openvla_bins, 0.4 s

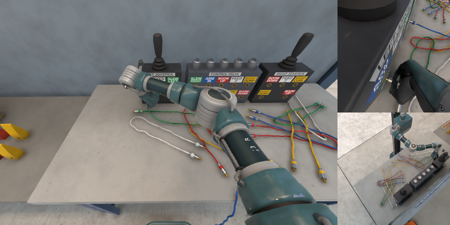R -111 -63 708, -35 28 89, 93 25 28, 0, tips 17 40 103, 19 54 105, 7 43 68, -9 39 60, -21 39 55. Base. Head 0 47. Camera 520, 0 -68 -73

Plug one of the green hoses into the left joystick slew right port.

128 137 121 128 128 128 39 128 125 128 127 132 129 127 128 131 127 128 130 128 128 130 128 128 128 128 128
